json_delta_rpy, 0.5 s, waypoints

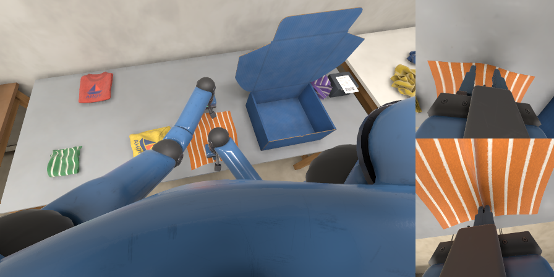R 321 -98 815, 0 0 -100, -1 -100 0, 2. L 566 -97 834, 10 1 -99, 0 -100 -1, 40. Base. Camera 88 -12 1594, 39 -8 -92, -20 -98 0

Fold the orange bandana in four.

{"right": {"position": {"x": 0.3, "y": 0.2, "z": 0.1}, "grip": 0.03}, "left": {"position": {"x": -0.5, "y": -0.7, "z": 0.0}, "rotation": {"roll": -0.1, "pitch": 0.0, "yaw": 0.0}}, "base": {"forward": 0.0, "left": -0.1, "turn_left": 0.0}}
